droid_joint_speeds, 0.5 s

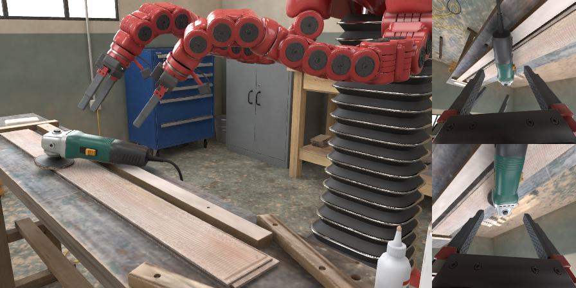R joints 49 31 -27 5 -12 -27 49, 816 -330 172, 54 -22 -81, 65 72 24, 80. L joints 8 29 -20 7 14 -27 -9, 740 -190 158, 33 -53 -78, 71 69 -17, 80. Torso joints 530. Camera 1233 645 355, -63 -72 -27, -75 66 0

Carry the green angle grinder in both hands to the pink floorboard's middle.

[-0.01, 0.00, 0.00, 0.00, 0.00, 0.00, 0.00, 0.00, 0.00, 0.00, 0.00, 0.00, 0.00, 0.00, 0.00, 0.00, 0.000]
